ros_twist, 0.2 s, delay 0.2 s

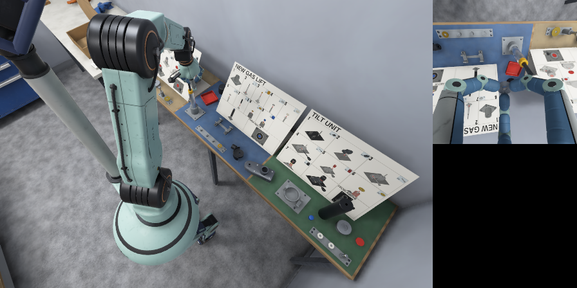R 392 303 286, 16 11 -98, 49 85 18, 18, tips 0 -17 132, 15 8 132, -14 7 132. Base. Camera 19 -291 936, 31 39 -87, 73 -68 -4

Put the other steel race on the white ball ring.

twist: {linear: {x: 0.025, y: 0.105, z: 0.002}, angular: {x: -0.19, y: 0.25, z: 0.00}}
gripper: {position: 0.003}
thumb: {thumb_x: 0.000, thumb_y: 0.000, thumb_z: 0.000}
index: {index_x: 0.000, index_y: 0.000, index_z: 0.000}
middle: {middle_x: 0.000, middle_y: 0.000, middle_z: 0.000}
cmd_vel: {linear: {x: 0.000, y: 0.000}, angular: {z: 0.00}}
